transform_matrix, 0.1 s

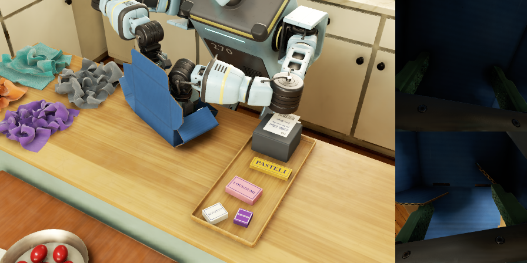R 474 -87 70, 6 4 -100, 100 2 6, 80. L 510 51 16, -3 -13 -99, -97 24 0, 84. Base. Camera 1414 815 987, -60 -46 -65, -60 80 -1
right matrix: -0.019 0.998 0.056 0.474 0.999 0.017 0.041 -0.087 0.040 0.057 -0.998 0.070; gripper: 0.080
left matrix: -0.241 -0.970 -0.033 0.510 -0.962 0.243 -0.128 0.051 0.132 0.001 -0.991 0.016; gripper: 0.084
base: 0.000 0.000 0.000

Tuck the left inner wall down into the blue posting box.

right matrix: 0.136 0.991 0.015 0.461 0.989 -0.137 0.051 -0.089 0.053 0.008 -0.999 0.099
left matrix: -0.239 -0.971 -0.033 0.511 -0.962 0.241 -0.126 0.051 0.130 0.002 -0.991 0.006
